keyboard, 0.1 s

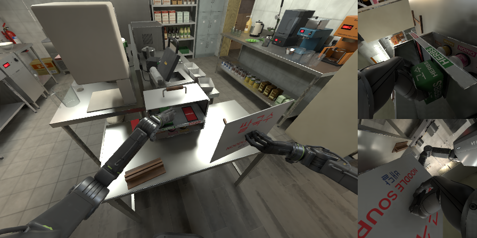R 305 410 328, -44 -3 90, -90 0 -44, 35, tips 12 19 104, 18 52 104, 2 82 105, -11 58 102, -23 60 92. L -72 482 527, -23 43 87, -97 0 -26, 50, tips 13 -8 105, 18 -71 105, 4 -71 106, -11 -65 102, -23 -66 91. Base. Camera 671, 0 70 72, 100 0 0

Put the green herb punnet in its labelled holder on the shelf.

R> x15 thumb 0 2 -1 index 0 -1 0 L> f2 x15
